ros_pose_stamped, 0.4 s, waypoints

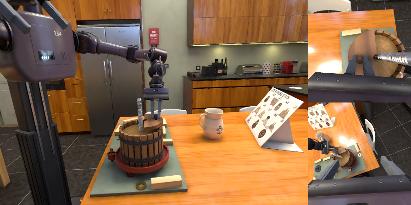R 441 -224 1352, 55 29 -78, 20 -96 -21, 110. L 567 119 1024, 13 -42 -90, -96 -30 0, 17. Base. Camera 854 -511 1265, -41 88 -25, 91 41 -3
right_pose: {position: {x: 0.4412, y: -0.2239, z: 1.3520}, orientation: {x: -0.942, y: -0.065, z: -0.300, w: 0.134}}
right_gripper: {position: 0.1100}
left_pose: {position: {x: 0.5670, y: 0.1191, z: 1.0236}, orientation: {x: 0.785, y: -0.577, z: 0.180, w: 0.135}}
left_gripper: {position: 0.0168}
base: {forward: 0.0000, left: 0.0000, turn_left: 0.000}

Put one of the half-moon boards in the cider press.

right_pose: {position: {x: 0.4406, y: -0.2239, z: 1.3522}, orientation: {x: -0.942, y: -0.065, z: -0.301, w: 0.134}}
left_pose: {position: {x: 0.5527, y: 0.1133, z: 1.0064}, orientation: {x: 0.784, y: -0.578, z: 0.179, w: 0.135}}
left_gripper: {position: 0.0000}
base: {forward: 0.0000, left: 0.0002, turn_left: 0.000}
